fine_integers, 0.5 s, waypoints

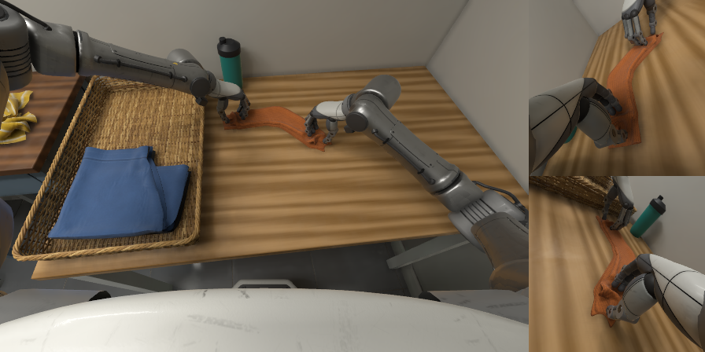R 621 -173 804, 0 0 -100, 68 73 0, 38, tips 14 24 134, 24 77 136, 7 78 135, -11 78 131. L 703 102 804, 0 0 -100, -47 89 0, 38, tips 14 -23 134, 25 -78 135, 7 -78 135, -11 -78 132. Base. Head 0 58. Camera 125 0 1361, 52 0 -85, 0 -100 0
62134,-17342,80373,-11494,-29221,12,3770,1414,2359,13408,2449,7747,13564,656,7750,13529,-1147,7786,13140,70322,10151,80413,7526,-30487,57,3812,1415,-2346,13377,2454,-7751,13538,661,-7805,13546,-1137,-7798,13176,0,0,0,15,10137

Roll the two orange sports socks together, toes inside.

61986,-17534,80458,-11489,-29225,11,3807,1381,2313,13403,2452,7738,13566,651,7714,13538,-1143,7759,13120,70200,10401,80411,7644,-30538,-38,3839,1372,-2312,13391,2486,-7788,13513,634,-7728,13501,-1143,-7760,13157,-3,10,4,18,10131
